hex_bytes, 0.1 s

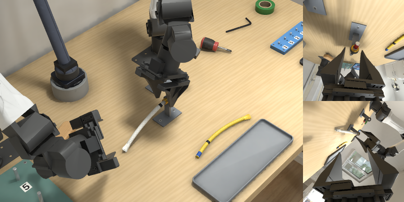R -138 854 750, 68 30 66, -34 -67 66, 75. L 2 886 903, -33 88 -33, 71 0 -70, 45. Camera 954, -3 70 71, 100 4 0

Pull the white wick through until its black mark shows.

8008008008008008000008638057CA7FA7CE800673
